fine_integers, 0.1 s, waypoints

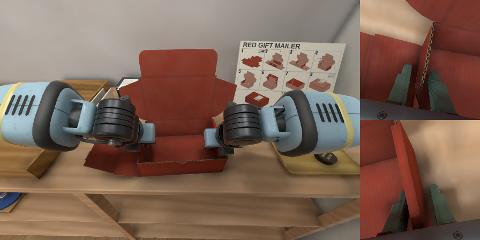R 521 -116 876, 46 3 -89, 5 -100 -1, 30. L 520 127 897, 50 -1 -86, 1 -100 1, 26. Base. Head 1 41. Camera 216 1 1257, 75 1 -66, 1 -100 0
52052,-11624,87567,-30301,-646,-7452,3045,51969,12652,89719,30224,243,8163,2613,0,0,0,129,7218

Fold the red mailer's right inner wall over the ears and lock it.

52752,-11704,86871,-30366,-595,-7688,3045,52133,12696,92948,30259,269,8030,2612,11,-17,0,90,7130
